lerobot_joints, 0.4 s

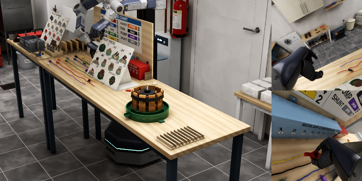R joints 29 55 -109 75 99 -65 -98, 324 -38 69, 0 0 -100, -76 65 0, 14, tips 15 26 124, 15 65 125, 7 45 63, -10 42 56, -22 42 51. L joints 77 89 -91 78 105 -52 1, 544 416 353, 0 -26 -96, -100 0 0, 31, tips 15 -15 124, 15 -78 125, 6 -43 74, -10 -41 66, -21 -39 60. Torso joints 785. Base. Camera 1664 2619 979, -50 -78 -37, -84 54 -1
{"right_j1.pos": 29.0, "right_j2.pos": 55.2, "right_j3.pos": -109.2, "right_j4.pos": 75.1, "right_j5.pos": 98.7, "right_j6.pos": -65.4, "right_j7.pos": -97.7, "right_grip.pos": 15, "right_thumb_x.pos": 15.5, "right_thumb_y.pos": 26.1, "right_thumb_z.pos": 124.1, "right_index_x.pos": 15.1, "right_index_y.pos": 64.8, "right_index_z.pos": 125.2, "right_middle_x.pos": 6.7, "right_middle_y.pos": 45.4, "right_middle_z.pos": 62.6, "right_ring_x.pos": -10.2, "right_ring_y.pos": 42.4, "right_ring_z.pos": 56.1, "right_little_x.pos": -21.8, "right_little_y.pos": 41.6, "right_little_z.pos": 51.3, "left_j1.pos": 77.3, "left_j2.pos": 89.5, "left_j3.pos": -90.6, "left_j4.pos": 77.9, "left_j5.pos": 104.5, "left_j6.pos": -51.9, "left_j7.pos": 0.6, "left_grip.pos": 32, "left_thumb_x.pos": 15.0, "left_thumb_y.pos": -14.9, "left_thumb_z.pos": 123.9, "left_index_x.pos": 15.0, "left_index_y.pos": -78.3, "left_index_z.pos": 125.2, "left_middle_x.pos": 6.3, "left_middle_y.pos": -43.3, "left_middle_z.pos": 74.0, "left_ring_x.pos": -9.7, "left_ring_y.pos": -40.7, "left_ring_z.pos": 65.6, "left_little_x.pos": -21.2, "left_little_y.pos": -38.9, "left_little_z.pos": 59.6, "t1.pos": 785.3, "forward.pos": 0.0, "left.pos": 0.0, "turn_left.pos": 0.0}

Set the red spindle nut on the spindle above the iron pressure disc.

{"right_j1.pos": 28.6, "right_j2.pos": 60.2, "right_j3.pos": -101.8, "right_j4.pos": 76.8, "right_j5.pos": 98.8, "right_j6.pos": -57.3, "right_j7.pos": -73.0, "right_grip.pos": 0, "right_thumb_x.pos": 17.1, "right_thumb_y.pos": 45.7, "right_thumb_z.pos": 118.1, "right_index_x.pos": 18.4, "right_index_y.pos": 44.8, "right_index_z.pos": 118.2, "right_middle_x.pos": 6.7, "right_middle_y.pos": 45.0, "right_middle_z.pos": 63.0, "right_ring_x.pos": -10.6, "right_ring_y.pos": 42.0, "right_ring_z.pos": 56.7, "right_little_x.pos": -21.4, "right_little_y.pos": 41.6, "right_little_z.pos": 51.3, "left_j1.pos": 77.3, "left_j2.pos": 89.4, "left_j3.pos": -90.6, "left_j4.pos": 77.9, "left_j5.pos": 104.5, "left_j6.pos": -51.9, "left_j7.pos": 0.5, "left_grip.pos": 32, "left_thumb_x.pos": 15.1, "left_thumb_y.pos": -15.3, "left_thumb_z.pos": 123.8, "left_index_x.pos": 14.9, "left_index_y.pos": -77.9, "left_index_z.pos": 125.2, "left_middle_x.pos": 6.3, "left_middle_y.pos": -43.3, "left_middle_z.pos": 73.7, "left_ring_x.pos": -9.8, "left_ring_y.pos": -40.6, "left_ring_z.pos": 65.1, "left_little_x.pos": -20.7, "left_little_y.pos": -38.9, "left_little_z.pos": 58.9, "t1.pos": 785.5, "forward.pos": 0.0, "left.pos": 0.0, "turn_left.pos": 0.0}
